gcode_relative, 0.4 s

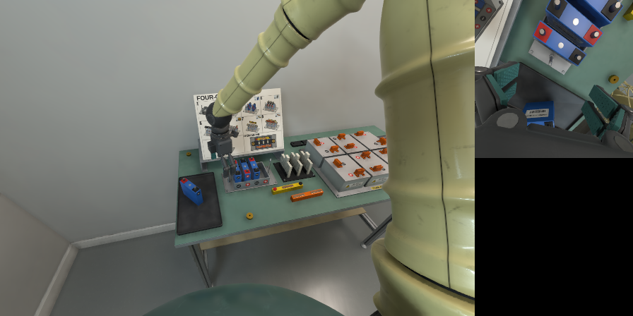R 662 -38 135, 0 0 -100, -94 -33 0, 112. Base. Camera 134 -14 628, 75 -12 -65, -16 -99 0

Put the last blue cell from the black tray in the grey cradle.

G91 G1 X-29.4 Y103.7 Z10.6 A-0.4 B0.2 C16.9 S112.0
